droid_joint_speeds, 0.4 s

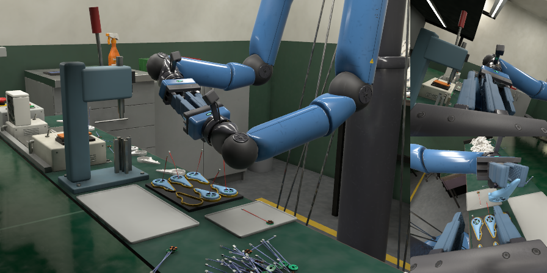R joints -8 8 92 65 -102 95, 426 35 200, -25 86 -44, 96 28 1, 52. L joints 13 -1 79 111 -89 88, 471 92 241, 30 -89 34, -95 -25 19, 16. Torso joints 718. Base. Camera 740 1178 426, -28 -93 -24, -96 28 1

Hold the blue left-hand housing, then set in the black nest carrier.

[0.08, 0.09, -0.79, 0.99, 0.08, -0.49, 0.45, -0.20, -0.21, 0.04, 0.67, -0.15, -0.52, 0.90, 0.000, 0.000, 0.000, 0.000]
